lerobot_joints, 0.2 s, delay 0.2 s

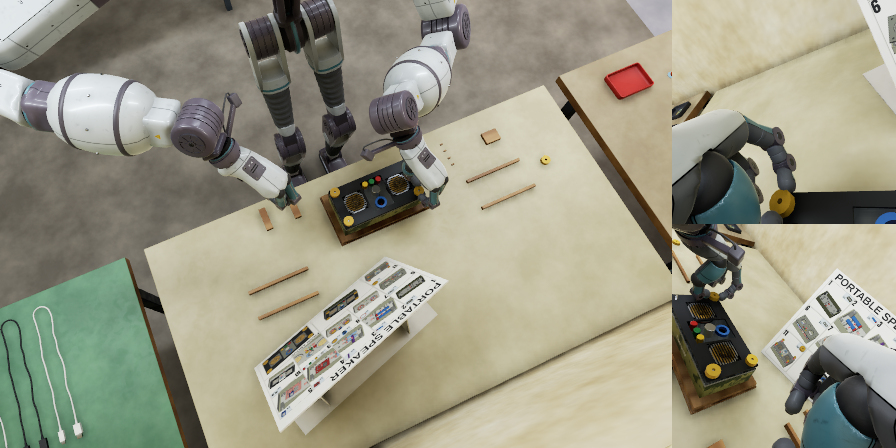R joints 43 79 -54 139 54 -54 31, 439 -238 193, -1 0 -100, 83 55 0, 15, tips 24 34 133, 26 83 135, 9 55 92. L joints 23 22 -40 123 -8 -106 66, 534 103 75, 3 1 -100, -87 -49 -3, 1, tips 13 -42 133, 38 -73 136, 8 -55 90. Torso joints 569. Base. Camera 861 -262 1185, -29 12 -95, 41 91 -1
{"right_j1.pos": 43.3, "right_j2.pos": 78.5, "right_j3.pos": -53.6, "right_j4.pos": 139.3, "right_j5.pos": 53.7, "right_j6.pos": -53.7, "right_j7.pos": 31.1, "right_grip.pos": 12, "right_thumb_x.pos": 24.0, "right_thumb_y.pos": 33.5, "right_thumb_z.pos": 133.1, "right_index_x.pos": 25.7, "right_index_y.pos": 82.8, "right_index_z.pos": 134.9, "right_middle_x.pos": 8.9, "right_middle_y.pos": 54.7, "right_middle_z.pos": 92.4, "left_j1.pos": 23.1, "left_j2.pos": 22.5, "left_j3.pos": -39.6, "left_j4.pos": 122.9, "left_j5.pos": -8.3, "left_j6.pos": -106.5, "left_j7.pos": 66.4, "left_grip.pos": 1, "left_thumb_x.pos": 12.7, "left_thumb_y.pos": -42.3, "left_thumb_z.pos": 132.8, "left_index_x.pos": 38.0, "left_index_y.pos": -73.2, "left_index_z.pos": 135.8, "left_middle_x.pos": 8.5, "left_middle_y.pos": -55.0, "left_middle_z.pos": 89.8, "t1.pos": 568.5, "forward.pos": 0.0, "left.pos": 0.0, "turn_left.pos": 0.0}

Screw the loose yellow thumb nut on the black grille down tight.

{"right_j1.pos": 43.3, "right_j2.pos": 78.6, "right_j3.pos": -53.6, "right_j4.pos": 139.4, "right_j5.pos": 53.6, "right_j6.pos": -53.7, "right_j7.pos": 31.2, "right_grip.pos": 12, "right_thumb_x.pos": 23.8, "right_thumb_y.pos": 33.4, "right_thumb_z.pos": 133.0, "right_index_x.pos": 26.3, "right_index_y.pos": 83.0, "right_index_z.pos": 134.9, "right_middle_x.pos": 8.9, "right_middle_y.pos": 54.7, "right_middle_z.pos": 92.5, "left_j1.pos": 23.0, "left_j2.pos": 22.5, "left_j3.pos": -39.6, "left_j4.pos": 123.0, "left_j5.pos": -8.3, "left_j6.pos": -106.4, "left_j7.pos": 66.4, "left_grip.pos": 6, "left_thumb_x.pos": 10.4, "left_thumb_y.pos": -36.8, "left_thumb_z.pos": 132.8, "left_index_x.pos": 39.1, "left_index_y.pos": -77.1, "left_index_z.pos": 135.0, "left_middle_x.pos": 8.5, "left_middle_y.pos": -55.0, "left_middle_z.pos": 89.1, "t1.pos": 568.4, "forward.pos": 0.0, "left.pos": -0.1, "turn_left.pos": 0.0}
